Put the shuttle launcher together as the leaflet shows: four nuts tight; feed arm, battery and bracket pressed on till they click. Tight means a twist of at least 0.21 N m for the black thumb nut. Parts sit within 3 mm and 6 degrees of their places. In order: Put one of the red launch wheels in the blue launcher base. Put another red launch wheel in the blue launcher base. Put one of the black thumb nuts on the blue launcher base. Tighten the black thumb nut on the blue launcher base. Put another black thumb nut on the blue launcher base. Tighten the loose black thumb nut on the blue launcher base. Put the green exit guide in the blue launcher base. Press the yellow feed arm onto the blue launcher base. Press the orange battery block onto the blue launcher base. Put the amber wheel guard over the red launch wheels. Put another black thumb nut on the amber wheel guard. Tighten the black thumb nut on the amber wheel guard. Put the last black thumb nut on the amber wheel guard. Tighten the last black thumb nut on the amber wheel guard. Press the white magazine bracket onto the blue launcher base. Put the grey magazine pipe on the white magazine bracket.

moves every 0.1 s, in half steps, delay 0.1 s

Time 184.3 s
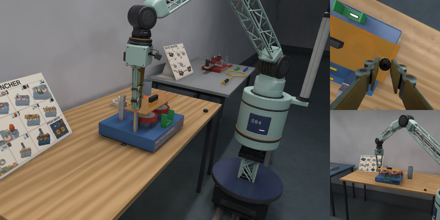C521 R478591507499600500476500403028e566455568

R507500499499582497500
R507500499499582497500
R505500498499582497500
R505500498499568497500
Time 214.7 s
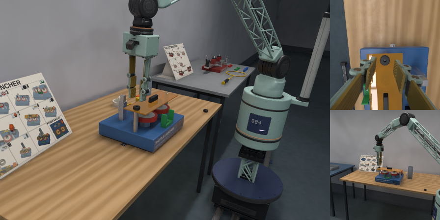C521 R479580507500600500418500558045e569452570

hold
hold
hold
R500500500 B498500500
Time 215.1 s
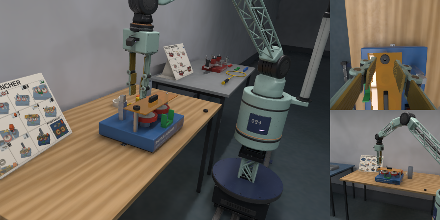C521 R479578507500600500418500558045e569451570

B492500500
B482500500
B472500500
B463500500
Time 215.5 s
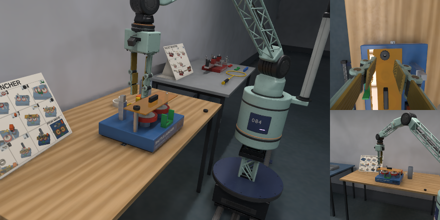C521 R481578511500600501418500558045e571451573

B456500501
B449500501
B443500501
B438500500
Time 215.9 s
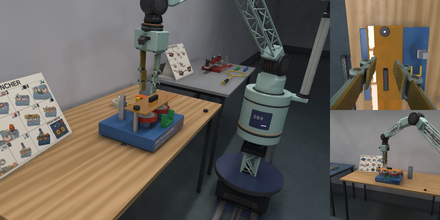C521 R489578528500600501418500557045e578451589

B434500500
B432500500
B432501501
B433501501
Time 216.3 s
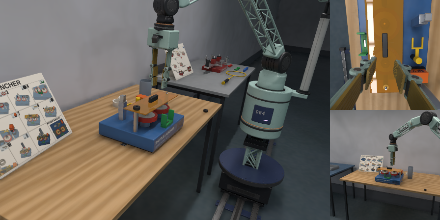C521 R501578553500600500418500557045e590451613

B436500501
B439500500
B443500500
B449500501
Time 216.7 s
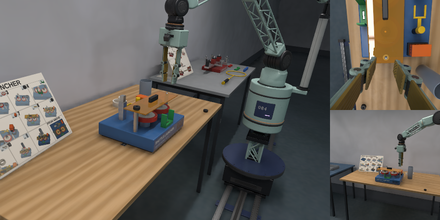C521 R514578577500600500418500557045e602451637

B456501501
B464501500
B473500500
B482500500
